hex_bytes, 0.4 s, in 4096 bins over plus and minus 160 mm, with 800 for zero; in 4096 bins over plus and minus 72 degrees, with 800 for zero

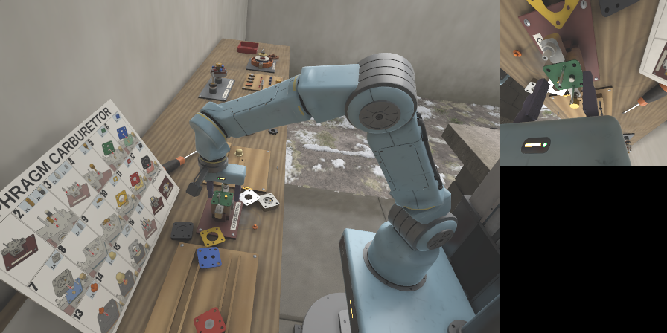R -53 504 547, 0 100 0, -99 0 13, 56. Camera 579, 5 60 80, 100 -8 0

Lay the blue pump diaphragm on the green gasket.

7FD808793800800800399
